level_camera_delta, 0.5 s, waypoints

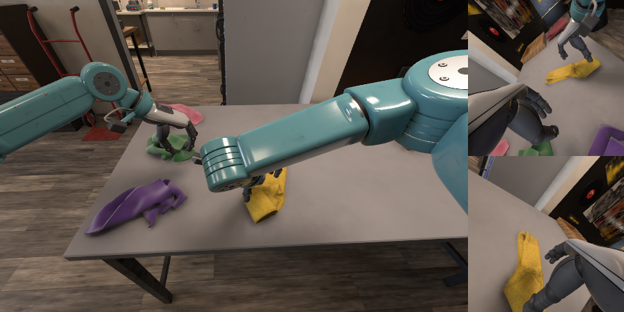R 69 375 296, 10 99 11, 71 -14 69, 90, tips 15 -5 125, 21 99 125, 4 100 126. L -147 328 384, 0 100 0, -89 0 -46, 26, tips 15 -26 124, 21 -67 125, 4 -67 125. Base. Head 0 43. Camera 1280, 0 68 73, 100 0 0

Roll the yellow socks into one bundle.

R480515479495535505499t500500500i500500500m500500500 L500500500500500500499t500499500i500500500m500500500 B500500500
